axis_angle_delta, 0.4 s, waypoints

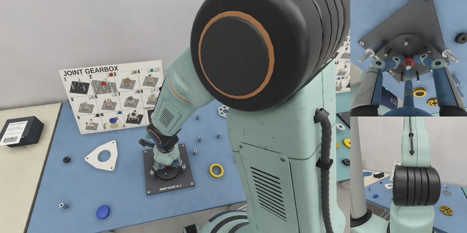R 298 181 54, 0 0 -100, 51 -86 0, 23, tips 0 -19 146, 18 10 147, -18 10 146. Base. Camera 43 197 700, 59 -11 -80, -18 -98 0

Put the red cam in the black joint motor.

position: 0.0 0.0 -0.2; rotation: 0.29 -0.72 0.63 0.1; gripper: 0.8; thumb: 0.0 0.1 -0.1; index: -0.2 0.0 0.0; middle: 0.2 0.0 0.0
base: 0.0 0.0 0.0
